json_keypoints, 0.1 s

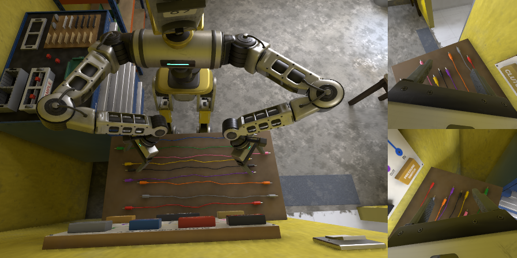R 394 -184 189, 42 -57 -70, -80 -60 2, 92. L 392 311 182, 39 59 -71, 83 -56 0, 92. Base. Camera 552 64 952, -36 -1 -93, -2 100 0
{"right": {"points": [343.5, -114.9, 273.9, 438.3, -150.0, 188.3, 348.9, -217.4, 190.4]}, "left": {"points": [345.2, 240.9, 267.0, 438.7, 280.1, 181.9, 345.8, 342.6, 182.3]}, "base": [0.0, 0.0, 0.000]}

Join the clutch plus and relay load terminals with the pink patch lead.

{"right": {"points": [334.8, -95.2, 236.2, 412.9, -149.0, 150.9, 337.1, -190.8, 151.7]}, "left": {"points": [330.1, 262.6, 229.9, 404.7, 321.4, 144.8, 326.2, 357.9, 145.2]}, "base": [0.0, 0.1, 0.000]}
